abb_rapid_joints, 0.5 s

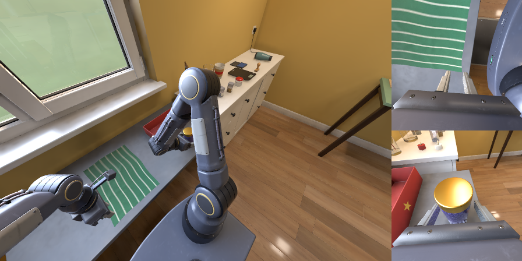R joints 4 31 7 127 -83 80 -23, 351 -375 53, -1 -82 -58, -100 0 1, 84. L joints -24 17 9 121 -23 57 -41, 322 79 101, 0 0 -100, -100 0 0, 30. Torso joints 366. Base. Camera 24 -59 637, 44 -49 -75, -75 -66 0
T_ROB_R: MoveAbsJ [3.7,30.7,6.7,127.0,-83.2,79.9,-22.9], vmax, fine, tool0;
T_ROB_R: g_MoveTo 84.0;
T_ROB_L: MoveAbsJ [-24.4,16.5,9.2,120.5,-23.1,56.8,-41.4], vmax, fine, tool0;
T_ROB_L: g_MoveTo 30.2;
Set_torso [365.8];
Set_base [0.0,0.0,0.0];

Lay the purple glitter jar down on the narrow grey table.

T_ROB_R: MoveAbsJ [3.6,30.8,6.6,127.0,-83.3,80.0,-22.7], vmax, fine, tool0;
T_ROB_R: g_MoveTo 74.0;
Set_base [0.1,-0.1,0.0];
